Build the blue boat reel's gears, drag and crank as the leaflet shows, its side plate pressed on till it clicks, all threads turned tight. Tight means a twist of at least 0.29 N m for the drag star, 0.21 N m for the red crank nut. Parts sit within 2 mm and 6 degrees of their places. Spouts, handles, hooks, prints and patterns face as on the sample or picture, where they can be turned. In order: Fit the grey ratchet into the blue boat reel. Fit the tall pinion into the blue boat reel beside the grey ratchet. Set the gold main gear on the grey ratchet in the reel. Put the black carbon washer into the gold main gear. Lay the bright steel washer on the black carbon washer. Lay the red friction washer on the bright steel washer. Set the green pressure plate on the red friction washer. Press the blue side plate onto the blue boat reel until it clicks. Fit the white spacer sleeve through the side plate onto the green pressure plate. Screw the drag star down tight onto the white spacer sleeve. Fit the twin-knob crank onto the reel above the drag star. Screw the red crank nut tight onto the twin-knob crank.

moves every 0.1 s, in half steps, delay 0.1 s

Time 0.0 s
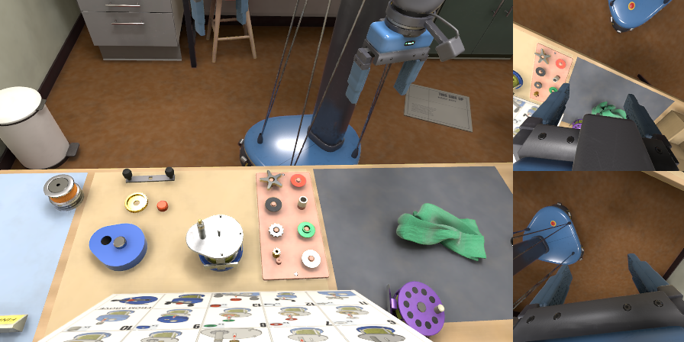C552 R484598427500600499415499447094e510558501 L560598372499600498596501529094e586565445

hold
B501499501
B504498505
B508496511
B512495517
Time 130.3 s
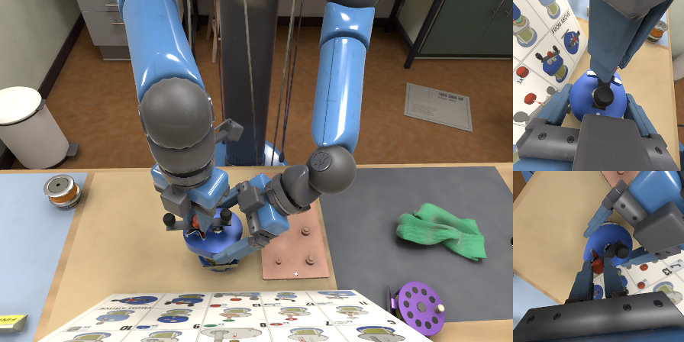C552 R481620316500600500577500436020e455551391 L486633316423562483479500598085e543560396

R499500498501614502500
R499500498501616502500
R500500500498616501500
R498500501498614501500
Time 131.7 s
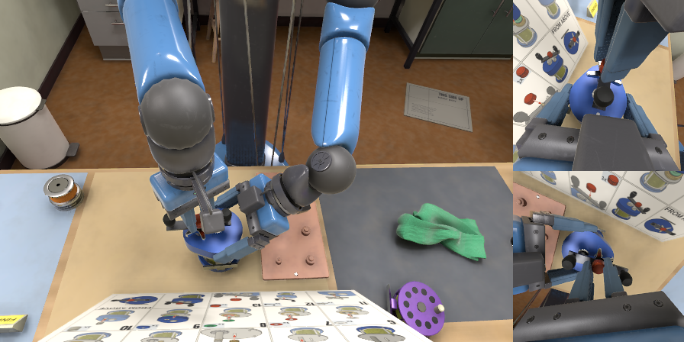C552 R481620316500600500419500441020e455551391 L486633316423562483479500598085e543560396

R500500500
R500500500500474500500
R500500500500428500500
R500500500500396500500
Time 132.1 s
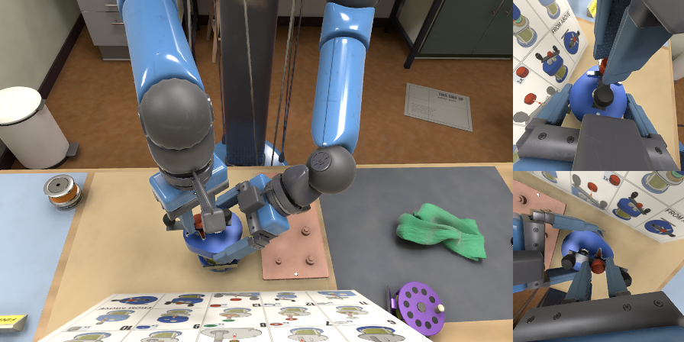C552 R480620316500600500429500429026e455551391 L486633316423562483479500598085e543560396

R500498500500386500500
R500498500500384500500
R500500500500386500500
R500500500500386500500
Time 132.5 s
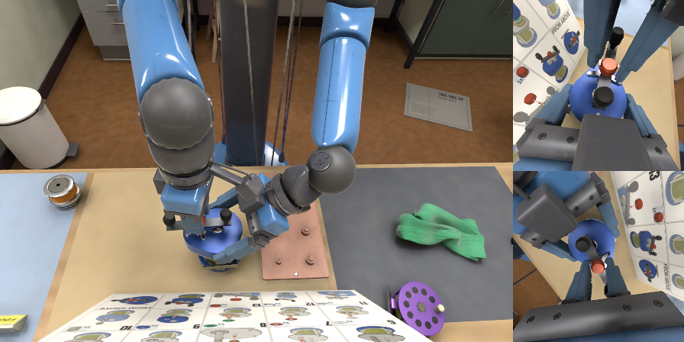C552 R480620316500600500518500402026e455551391 L486633316423562483479500598085e543560396

R500500500500384500500
R500500500500384500500
R500500500500384500500
R500498500500386500500
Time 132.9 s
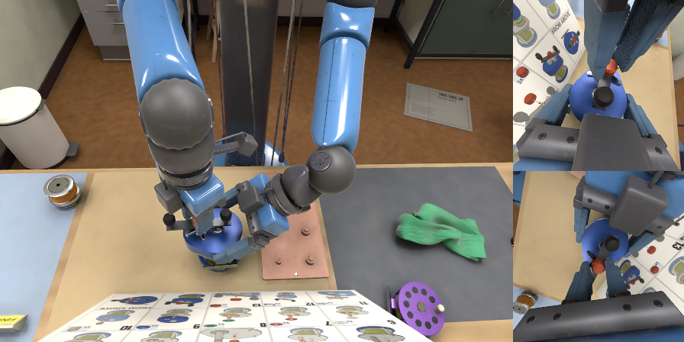C552 R480620316500600500581500441026e455551391 L486633316423562483479500598085e543560396

R500498500500386500500
R501500502500384500500
R501500502500384500500
R500500500501386502500
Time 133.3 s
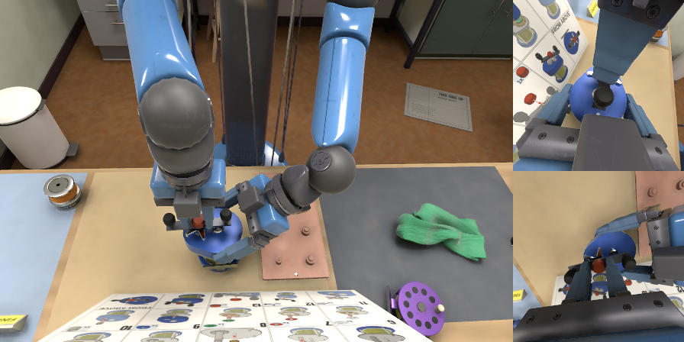C552 R480620316500600500597500524026e455551391 L486633316423562483479500598085e543560396

R500500500501386502500
R500498500500384500500
R500500500500384500500
R500500500500386500500
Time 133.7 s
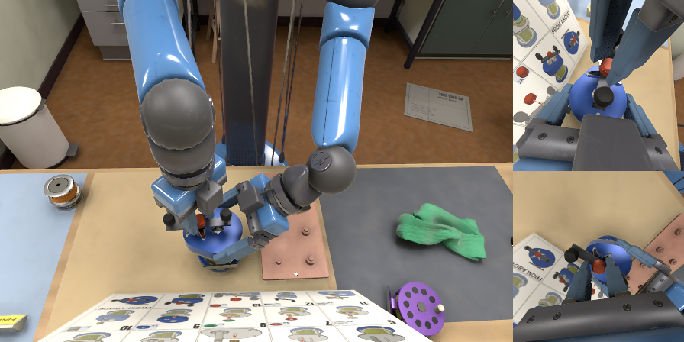C552 R480620316500600500544500590026e455551391 L486633316423562483479500598085e543560396

R500498500500386500500
R500498500500384500500
R500500500500384500500
R500500500500386500500
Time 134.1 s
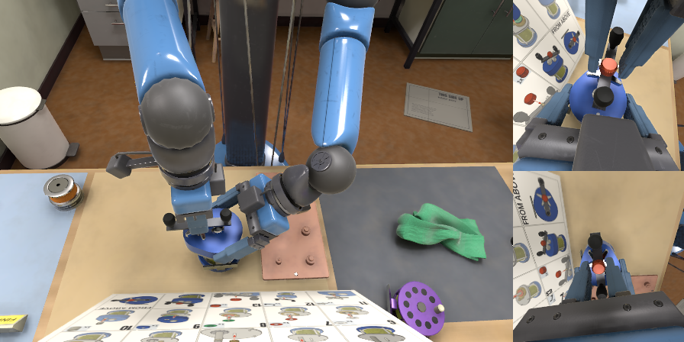C552 R480620316500600500450500587026e455551391 L486633316423562483479500598085e543560396

R500500500500386500500
R500500500500384500500
R500500500500384500500
R500500500500412500485
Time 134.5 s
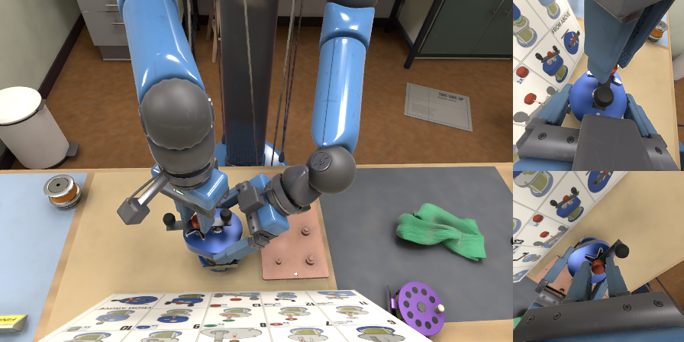C552 R480620316500600500404500528026e455551391 L486633316423562483479500598085e543560396

R500498500500458500500
hold
hold
R500500500500500500500
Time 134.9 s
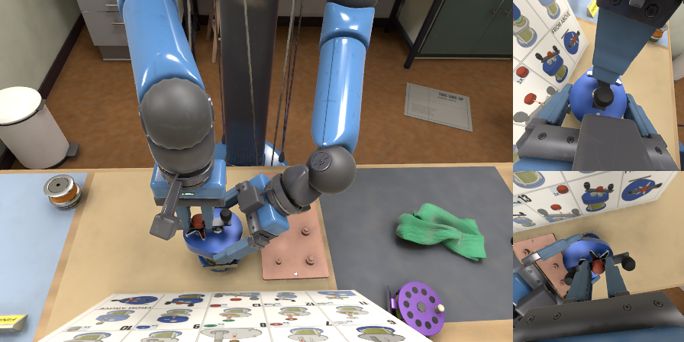C552 R480620315500600500400500499021e455551391 L486633316423562483479500598085e543560396

hold
R500500500500526500500
R500500500500572500500
R500500500500604500500
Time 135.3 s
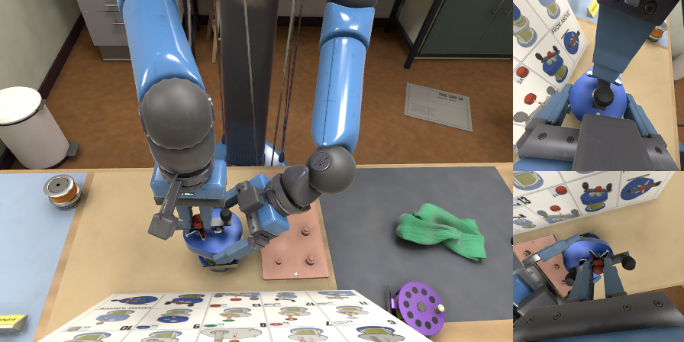C552 R480620315500600500403500524020e455551391 L486633316423562483479500598085e543560396

R500500500500614500500
R500500500500614500500
R500500500500614500500
R500500500500616500500
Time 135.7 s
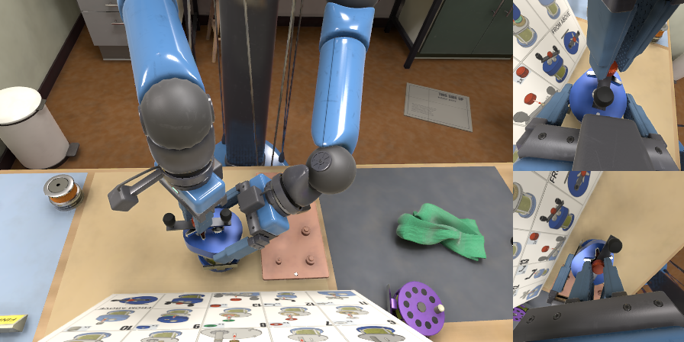C552 R480620316500600500445500584020e455551391 L486633316423562483479500598085e543560396

R500500500500616500500
R500500500500614500500
R502500499500614500500
R502500499500616500500
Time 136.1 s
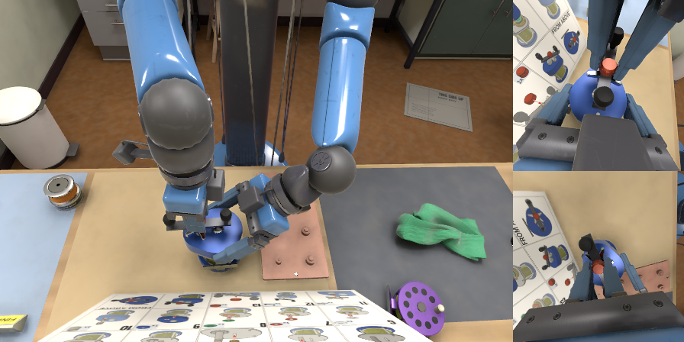C552 R480620316500600500529500596020e455551391 L486633316423562483479500598085e543560396

R502500499500616500500
R502500499500614500500
R501500497500614500500
R501500497498616501500
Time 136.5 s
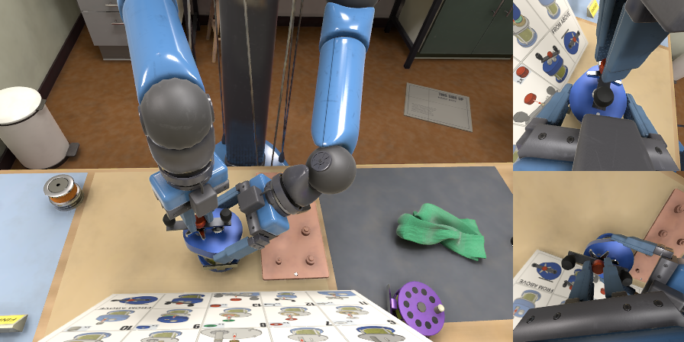C552 R480620316500600500592500540020e455551391 L486633316423562483479500598085e543560396

R499500498498616501500
R499500498498614501500
R499500498500616500500
R499500498500616500500
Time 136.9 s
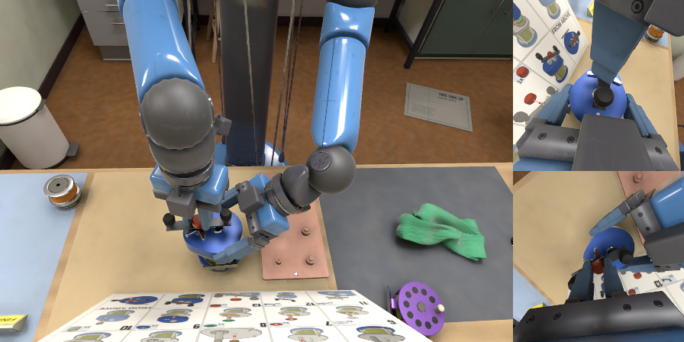C552 R481620316500600500589500455020e455551391 L486633316423562483478500598085e543560396

R499500498498614501500
R499500498498616501500
R499500498500616500500
R499500498500614500500
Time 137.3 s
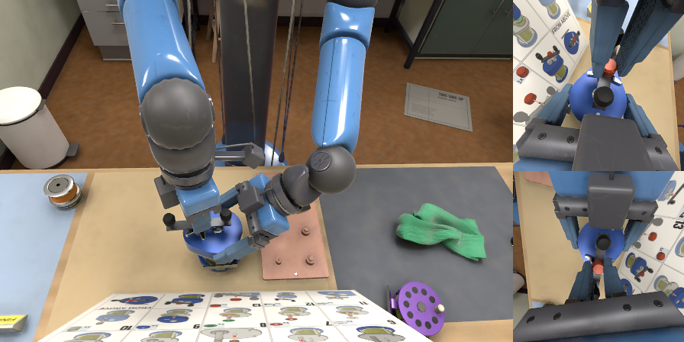C552 R481620316500600500523500403020e455551391 L486633316423562483478500598085e543560396

R497500499501614502500
R498500501501616502500
R498500501501616502500
R498500501500590500500
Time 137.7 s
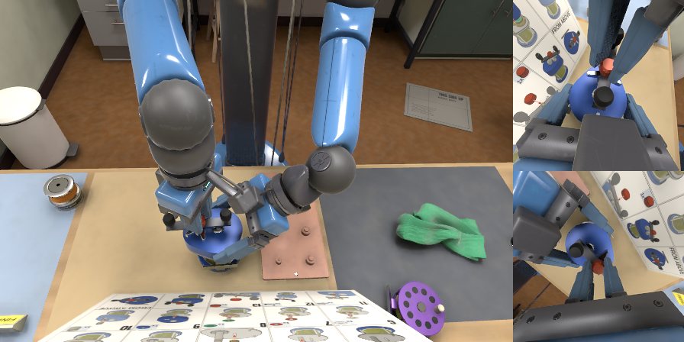C552 R481620316500600500441500420020e455551391 L486633316423562483479500598085e543560396

R498500501500542500500
hold
hold
R498500501501500502510
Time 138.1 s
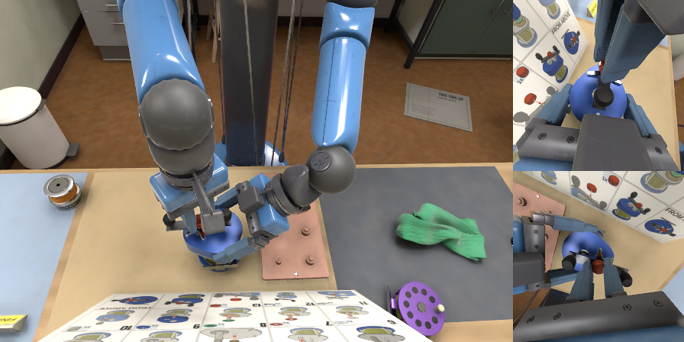C552 R481620315500600500420500440020e455551391 L486633316423562483479500598085e543560396

R498500501501500502506
hold
hold
hold
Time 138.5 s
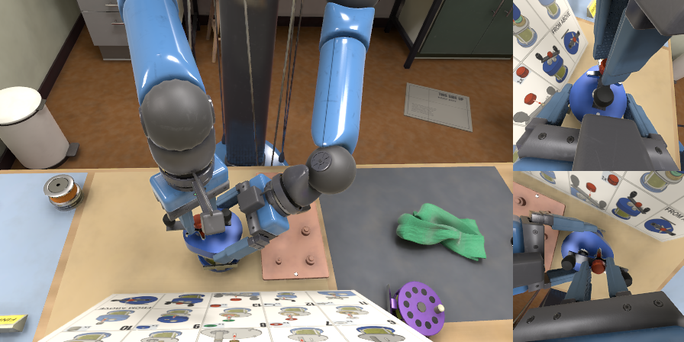C552 R480620316500600500420500441026e455551391 L486633316423562483479500598085e543560396

hold
R500500500500492500500
R502500499500452500500
R500500500500408500500
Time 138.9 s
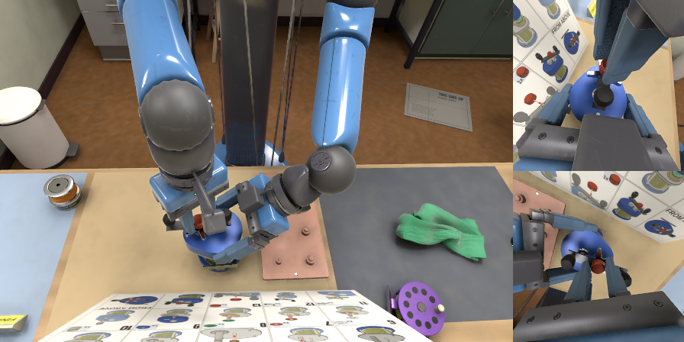C552 R480620315500600500437500422026e456551391 L486633316423562483479500598085e543560396

R501498502499390498500
R501500502500386500500
R500500500500384500500
R500498500500384500500
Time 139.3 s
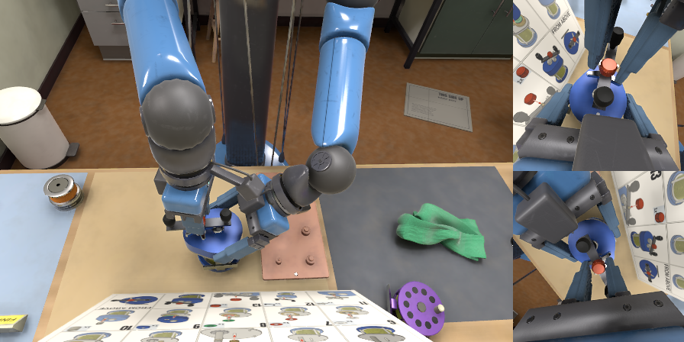C552 R480620316500600500508500400026e455551391 L486633316423562483479500598085e543560396

R500498500500386500500
R500500500500386500500
R500500500502386499500
R500500500502384499500
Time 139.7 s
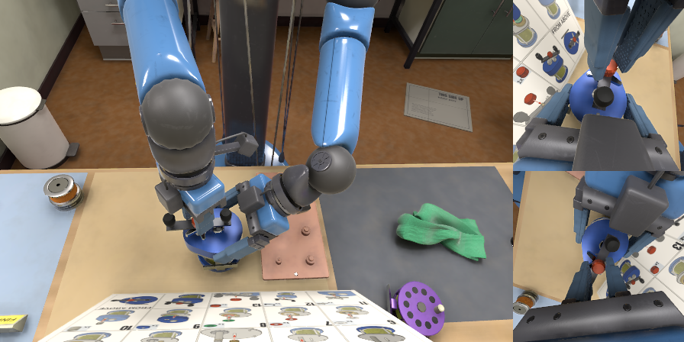C552 R480620316500600500581500441026e455551391 L486633316423562483479500598085e543560396

R500498500500384500500
R500500500500386500500
R500500500500386500500
R500498500500384500500
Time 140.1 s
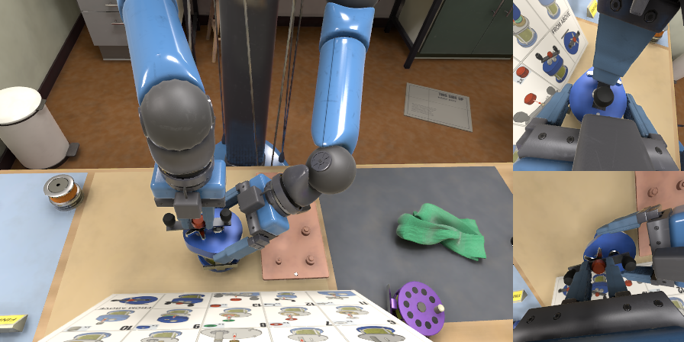C552 R480620315500600500597500523026e455551391 L486633316423562483479500598085e543560396

R500500500500384500500
R500500500500386500500
R500500500500386500500
R501500502500384500500
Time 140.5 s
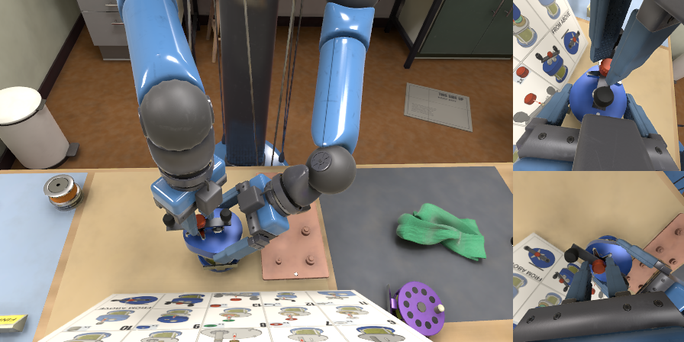C552 R480620315500600500545500589026e455551391 L486633316423562483479500598085e543560396

R501500502500384500500
R500498500500386500500
R500498500500386500500
R500500500500386500500
